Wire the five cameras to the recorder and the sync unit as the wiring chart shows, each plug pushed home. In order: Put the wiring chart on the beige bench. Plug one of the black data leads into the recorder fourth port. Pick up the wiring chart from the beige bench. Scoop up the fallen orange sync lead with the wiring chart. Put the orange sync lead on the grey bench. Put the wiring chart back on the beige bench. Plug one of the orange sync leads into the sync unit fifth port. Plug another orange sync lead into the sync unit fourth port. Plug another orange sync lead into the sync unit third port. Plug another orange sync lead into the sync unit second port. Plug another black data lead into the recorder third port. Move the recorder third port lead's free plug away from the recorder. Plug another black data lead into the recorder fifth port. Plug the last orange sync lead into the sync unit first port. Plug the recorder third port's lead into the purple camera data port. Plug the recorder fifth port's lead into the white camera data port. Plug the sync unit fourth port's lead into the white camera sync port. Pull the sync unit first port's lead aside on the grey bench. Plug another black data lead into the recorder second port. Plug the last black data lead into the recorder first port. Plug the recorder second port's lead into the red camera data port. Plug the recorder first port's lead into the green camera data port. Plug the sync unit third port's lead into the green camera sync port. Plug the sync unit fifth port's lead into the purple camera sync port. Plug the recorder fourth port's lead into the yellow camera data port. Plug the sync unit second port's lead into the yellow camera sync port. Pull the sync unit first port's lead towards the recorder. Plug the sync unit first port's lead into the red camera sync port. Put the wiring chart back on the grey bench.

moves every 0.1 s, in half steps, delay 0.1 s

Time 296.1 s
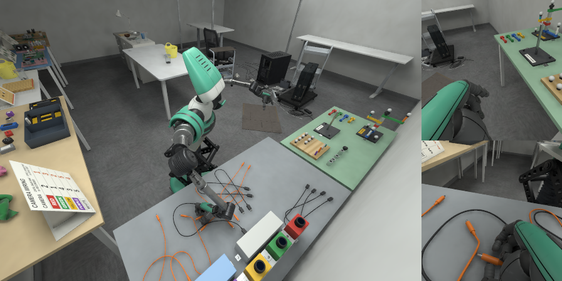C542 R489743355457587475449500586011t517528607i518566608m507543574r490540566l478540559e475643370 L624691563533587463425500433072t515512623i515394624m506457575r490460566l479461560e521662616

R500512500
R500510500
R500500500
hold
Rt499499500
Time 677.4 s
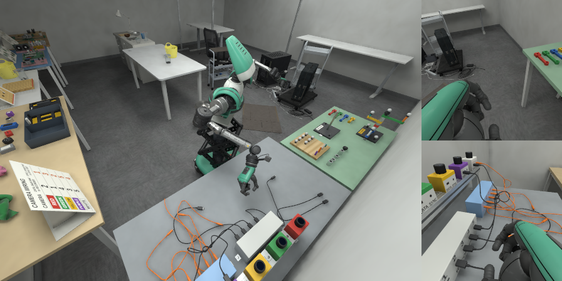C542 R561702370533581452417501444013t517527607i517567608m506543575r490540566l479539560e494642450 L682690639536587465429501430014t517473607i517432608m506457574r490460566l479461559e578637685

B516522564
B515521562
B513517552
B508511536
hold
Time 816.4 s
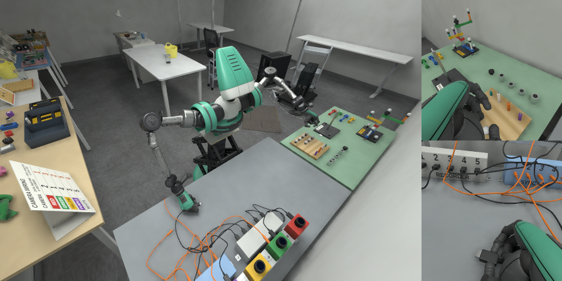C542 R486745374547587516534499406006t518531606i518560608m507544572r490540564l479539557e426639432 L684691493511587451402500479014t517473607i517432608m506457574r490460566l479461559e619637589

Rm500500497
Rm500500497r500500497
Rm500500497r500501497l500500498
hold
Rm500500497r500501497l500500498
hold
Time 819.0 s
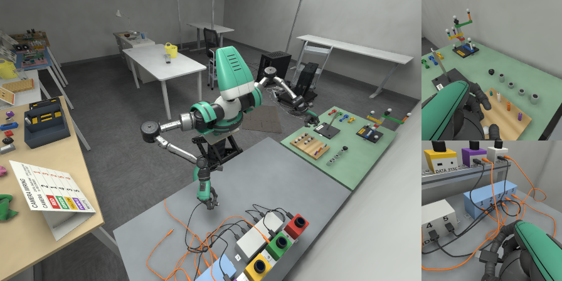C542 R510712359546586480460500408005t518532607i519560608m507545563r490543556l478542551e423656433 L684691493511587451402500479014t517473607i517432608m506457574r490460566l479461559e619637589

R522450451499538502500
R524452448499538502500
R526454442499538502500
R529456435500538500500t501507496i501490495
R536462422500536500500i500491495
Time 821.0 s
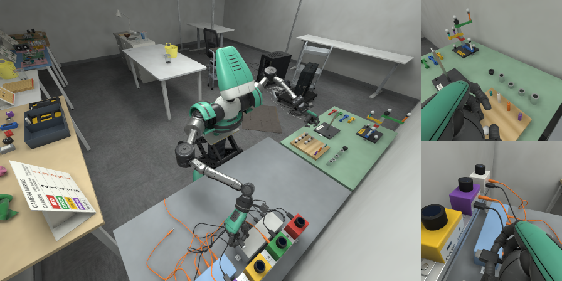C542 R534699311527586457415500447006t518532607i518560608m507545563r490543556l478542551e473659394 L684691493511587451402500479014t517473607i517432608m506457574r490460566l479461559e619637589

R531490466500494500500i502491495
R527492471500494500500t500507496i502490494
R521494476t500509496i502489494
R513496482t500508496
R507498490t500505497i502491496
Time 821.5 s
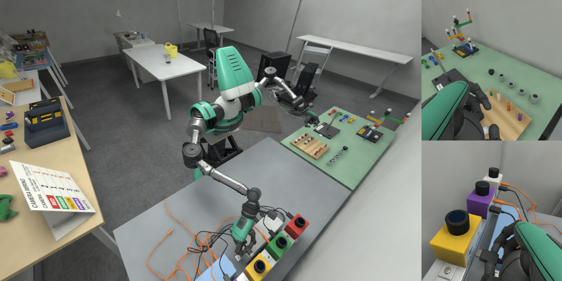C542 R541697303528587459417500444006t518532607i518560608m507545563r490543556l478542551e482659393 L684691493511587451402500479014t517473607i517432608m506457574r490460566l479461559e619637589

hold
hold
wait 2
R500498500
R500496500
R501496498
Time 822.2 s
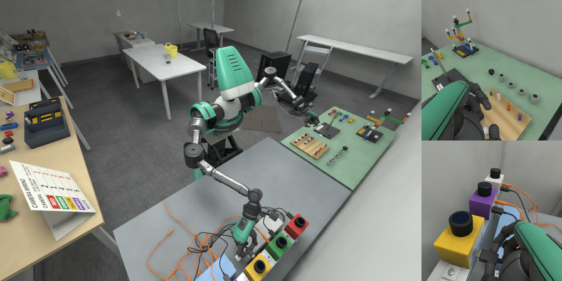C542 R541697303528586459417500444006t518532607i519560609m507545563r490543556l478542551e484659393 L684691493511587451402500479014t517473607i517432608m506457574r490460566l479461559e619637589

R502498497
R504498495
R504498495
R504498495
R505498496t501506497i501491495
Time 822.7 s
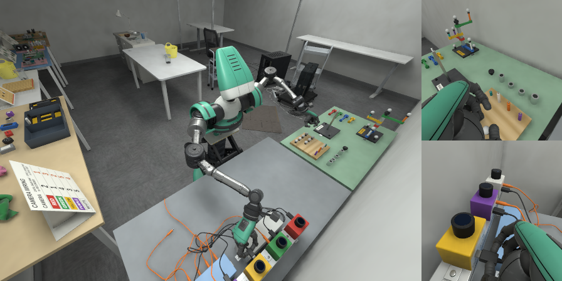C542 R542697302528587459417500444006t518532607i519560609m507545563r490543556l478542551e485658393 L684691493511587451402500479014t517473607i517432608m506457574r490460566l479461559e619637589

Rt501508496i501489493
Rt501509495i502488492
Rt502511495i503486492
Rt502512494i503485491
Rt502514493i503484490
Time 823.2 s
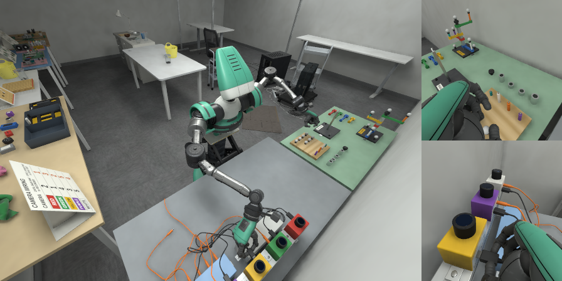C542 R542697302528586459417500444006t518532607i518560608m507545563r490543556l478542551e486658393 L683691493511587451402500479014t517473607i517432608m506457574r490460566l479461559e619637589

Rt502519489i503480486
R506500499t502520489i501479485
R507500498t503521488i502478484
R506500495i504477484
R508502493
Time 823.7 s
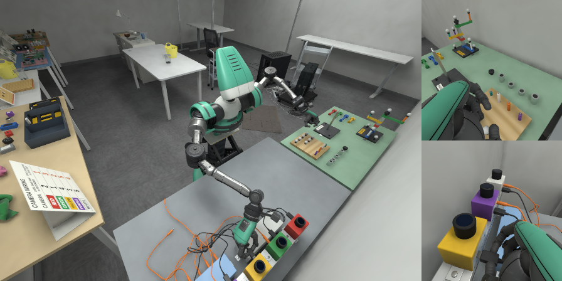C542 R542697301528586458417500444005t517532607i519560609m507545563r490543556l478542551e486658393 L684691493511587451402500479014t517473607i517432608m506457574r490460566l479461559e619637589

R510502490
R511502488
R513500490
R514500491
R514500488
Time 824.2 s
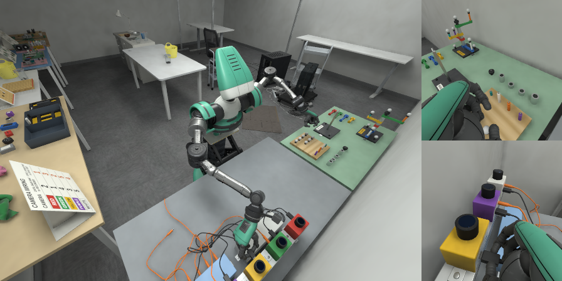C542 R543697300528586458417500444005t516532607i518560609m507545563r490543556l478542551e488658393 L683690494511587451402500479014t517473607i517432608m506457574r490460566l479461559e619637589

R514502488
R513502490500498500500
R513500492
hold
hold
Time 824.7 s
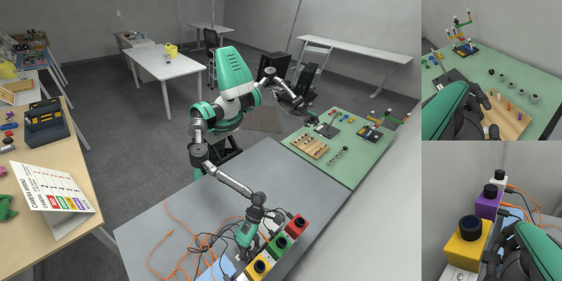C542 R543697299528587459417500444005t515532607i518561609m507545563r490543556l478542551e490658393 L683690494511587451402500479014t517473607i517432608m506457574r490460566l479461559e619637589

hold
R512500494t504511495i503487493
R511500496t501500500i500499500
R508500499t500499500i500501500
R506500502t500498500i499502500
R501498506t500497501i500502500
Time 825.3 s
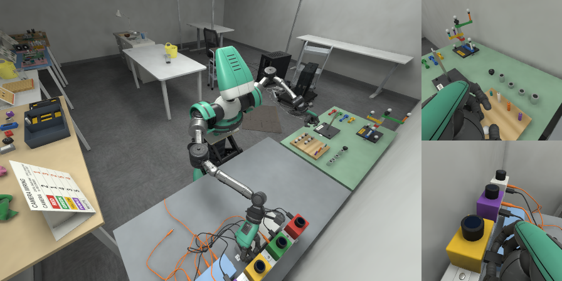C542 R544697299529586458417500444007t515532607i518563609m507545563r490543556l478542551e490658393 L684690493511587451402500479014t517473607i517432608m506457574r490460566l479461559e619637589

R497492510t500496500i500502499
R490484517t501496500i499505499m500499504r500499504l500499503
R482476524i499504498m500498507
R471472538m500499509r500498507l501498506
R460474550t501500500i500500499l501499503
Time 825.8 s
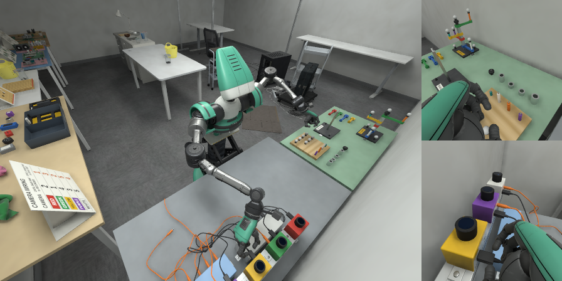C542 R542693303529586458418500443014t516527607i517568608m507543568r490542559l478541553e486657393 L684691493511587451402500479014t517473607i517432608m506457574r490460566l479461559e619637589

R446480567i500499500m499501504r500500504l500500503
R438484579i500498500r500500502l500500502
R432488586m500500502r500500502
R431490588m500500501
R431494588r500500502l501500501
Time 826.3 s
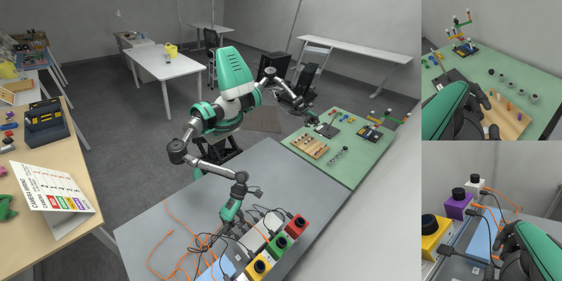C542 R528689321529586458417500444013t517527607i517567608m506543574r490541565l478540558e464656397 L684691493511587451402500479014t517473607i517432608m506457574r490460566l479461559e619637589

R432498586
R439500577
R450500565l500499501
R470500540
hold
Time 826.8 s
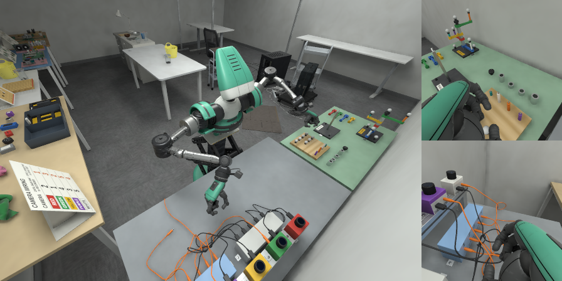C542 R513688340529586458418500443013t517527607i517567608m506544574r490541566l479539559e444657407 L683690493511587451402500479014t517473607i517432608m506457574r490460566l479461559e619637589

R499502502
hold
hold
B500497502
B499490509
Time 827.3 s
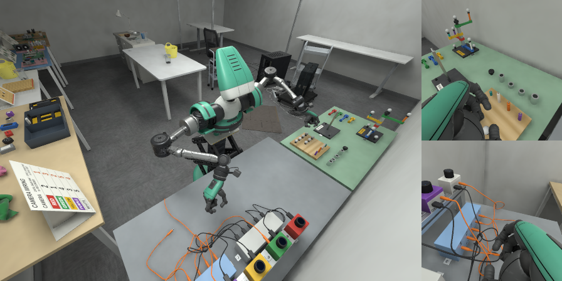C542 R513688341528586458417500444013t517527607i517567608m506544574r490541566l478539560e443657409 L684691493511587451402500479014t517473607i517432608m506457574r490460566l479461559e619637589

B498478519
B497466529
B496457537
B496450543
B496447547
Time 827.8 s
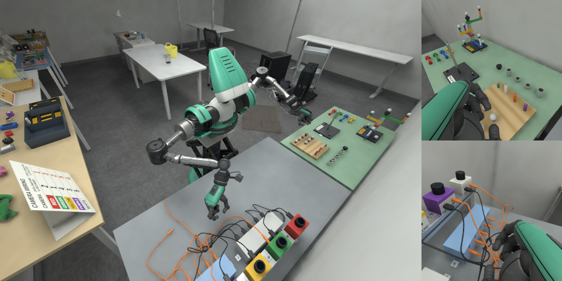C542 R515688332532586461423500437013t517527607i517567608m506544574r490541566l478539560e440657396 L672691499515587452404500471014t517473607i517432608m506457574r490460566l479461559e603637589

B496446547
B496450545
B497454539
B497463532
B498474523
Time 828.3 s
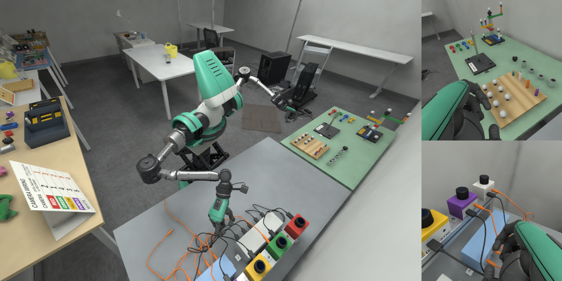C542 R521688319538586466433500426013t517527607i517567608m506544574r490541566l478539560e438657370 L651690507522587455410500457014t517473607i517432608m506457574r490460566l479461559e569637586

B499487513
hold
hold
hold
hold
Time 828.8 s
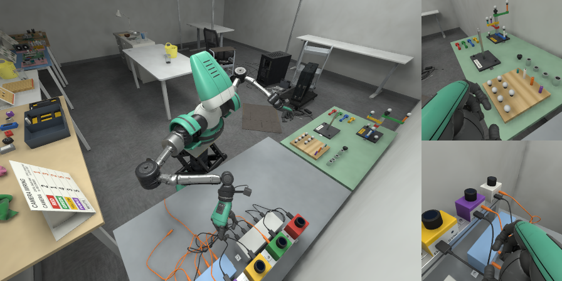C542 R524688317538586467436500423013t517527607i517567608m506544574r490541566l478539560e438657363 L648691510523587456411500454014t517473607i517432608m506457574r490460566l479461559e560637584

hold
hold
hold
hold
hold
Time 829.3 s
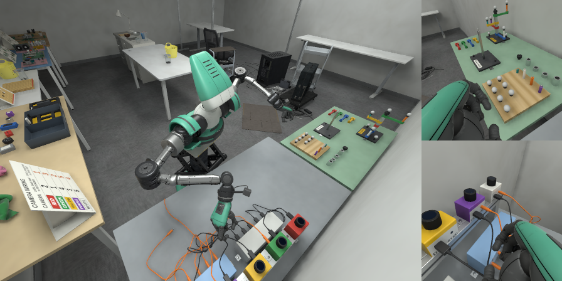C542 R524688316539586468436500424013t517527607i517567608m506544574r490541566l478539560e438657363 L648691509523587456411500454014t517473607i517432608m506457574r490460566l479461559e560637584

R501504502502500499500
R505508504506498498500
R508512507510496497500
R510516510514494495500
R514522512517492492500
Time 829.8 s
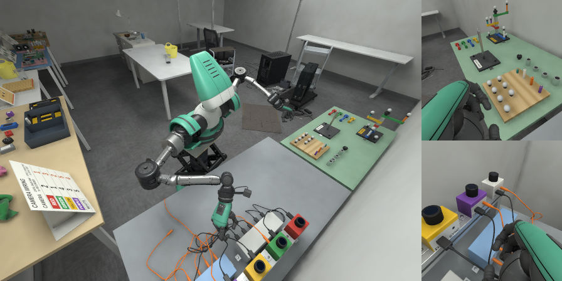C542 R525690317540587472437505423013t517527607i517567608m506544574r490541566l478539560e438657363 L648691509523587456411500454014t517473607i517432608m506457574r490460566l479461559e560637584

R518524517521492491500
R520526520524492489500
R524528525527490487500e501510502
R529528528531488481500e497512502
R531526531534488479500e498508501
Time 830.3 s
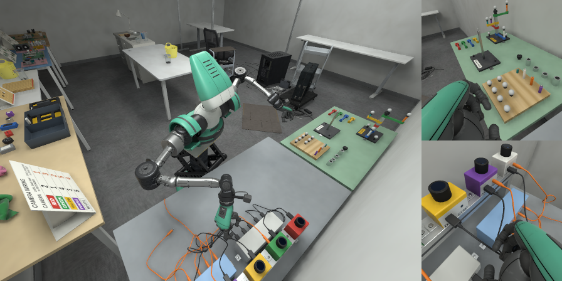C542 R531697323550586493444526421013t517527607i517567608m506544574r490541566l478539560e438658363 L648691509523587456411500454014t517473607i517432608m506457574r490460566l479461559e560637584

R534520535536490475500e497506502
R536514538539492472500e492508503
R539506538541492468500e495512504
R542496536542494463500
R545488533542496460500
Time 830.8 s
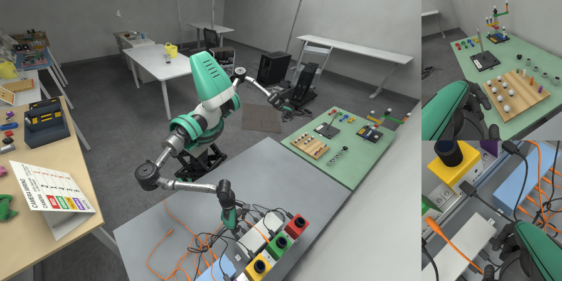C542 R541700333568569524461562432013t517527607i517567608m506544574r490541566l478539560e437660364 L648690509523587456411500454014t517473607i517432608m506457574r490460566l479461559e560637584

R546474528544500456500
R546460518545504450500e495510504
R544446504546510448500e489512506
R537436489546516445500e489510506
R531424471545522443500e489506506
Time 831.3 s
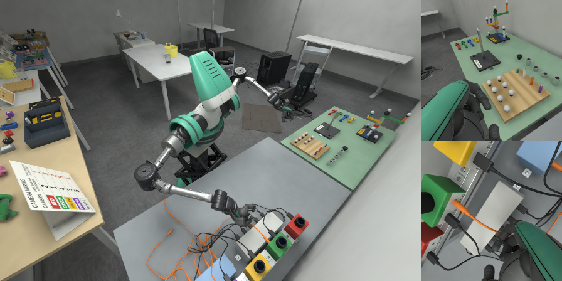C542 R553690339589524540492592462013t517527607i517567608m506544574r490541566l478539560e435663364 L648691509523587456411500454014t517473607i517432608m506457574r490460566l479461559e560637584

R524416452545528440500e489506506
R520410437548534438500e494512505
R525410433561538435500e506528501
R531416439577538433500e517548499
R524430449584532436500
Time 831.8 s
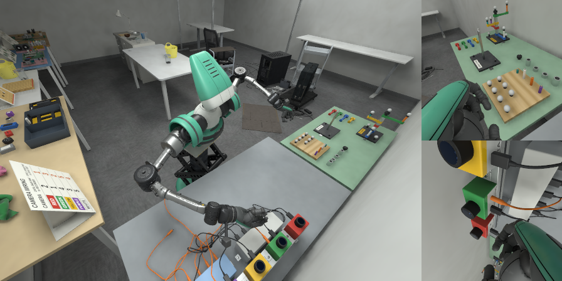C542 R560666325592463511537593502013t517527607i517567608m506544574r490541566l478539560e434666365 L648690509523587456411500454014t517473607i517432608m506457574r490460566l479461559e560637584

R508446464578526443500
R492464476568520453500e493532510
R482476476565522460500e488528511
R476486468570530467500e484526515
R473504465577536476500
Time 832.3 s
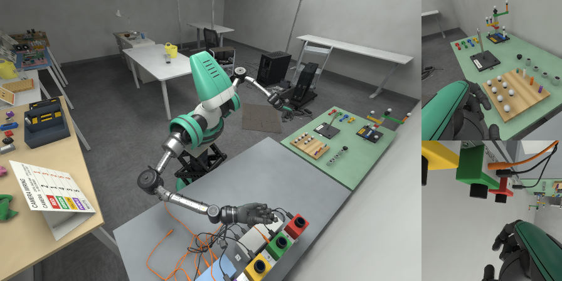C542 R559654314566438458575554538013t517527607i517567608m506544574r490541566l478539560e436675367 L648691509523587456411500454014t517473607i517432608m506457574r490460566l479461559e560637584

R471522472577540486500
R473524485566540497500
R472502496544542502500
R467470500527544499500e504506499
R454452502518548491500e508504497
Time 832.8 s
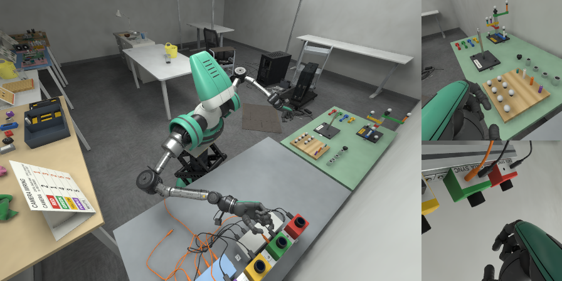C542 R550657307539468414591529530013t517527607i517567608m506544574r490541566l478539560e433680369 L648691509523587456411500454014t517473607i517432608m506457574r490460566l479461559e560637584

R437438503512554486500e506498495
R416446496507558490500
R394472480503562513500e497498502
R373506466504564542500e486494505
R365530468511562567500e482492506
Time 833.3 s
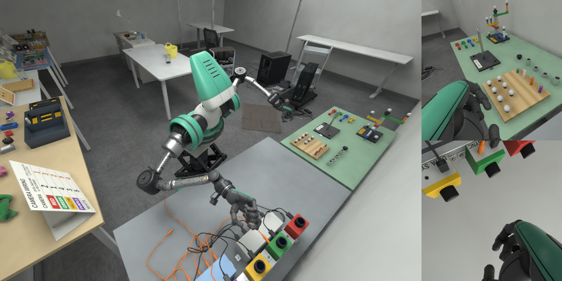C542 R529648304494475403595528487013t517527607i517567608m506544574r490541566l478539560e433680369 L648691509523587456411500454014t517473607i517432608m506457574r490460566l479461559e560637584

R364542480521554577500e482490506
R366560489539544568500
R379606489567536529500e482514516
R399648489587534479500e485532524
R418664498589538445500e481542532
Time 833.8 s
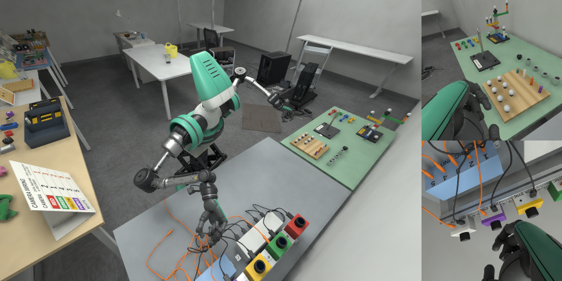C542 R496666300466500406565573477013t517527607i517567608m506544574r490541566l478539560e428681372 L648691509523587456411500454014t517473607i517432608m506457574r490460566l479461559e560637584

R427656513586544434500e478546540
R429638529581546435500e476542544
R433614541577548439500e475538547
R435596550570548444500e474534548
R439578552566548447500e474528548
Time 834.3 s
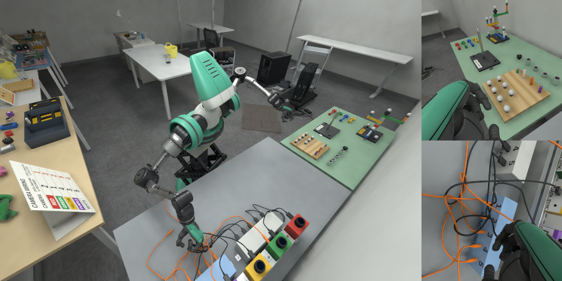C542 R478704307460577450591539489013t517527607i517567608m506544574r490541566l478539560e423691382 L648691509523587456411500454014t517473607i517432608m506457574r490460566l479461559e560637584

R443560551561546451500e474522548
R445542550556544455500e475516547
R445530547551542458500e475514547
R447518543546540462500e476510544
R451510538542538466500e479508541
